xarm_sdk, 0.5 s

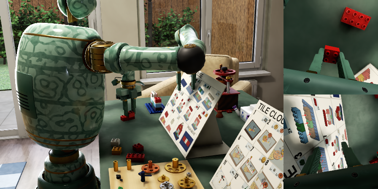R 423 -320 210, -2 0 -100, -87 49 1, 49. L 312 -71 68, 0 0 -100, 100 -4 0, 30. Base. Camera -540 -1223 560, 60 75 -27, 77 -63 -4
right.set_servo_cartesian([423.4, -319.9, 210.4, 179.3, -0.5, -119.6])
right.set_gripper_position(376)
left.set_servo_cartesian([311.7, -70.7, 67.6, 180.0, -0.2, 87.5])
left.set_gripper_position(235)
base.move(0.0, 0.0, 0.0)

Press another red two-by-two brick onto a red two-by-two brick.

right.set_servo_cartesian([423.5, -319.8, 210.4, 179.3, -0.5, -119.6])
left.set_servo_cartesian([403.6, -22.2, 115.8, 180.1, -0.7, 77.7])
left.set_gripper_position(159)
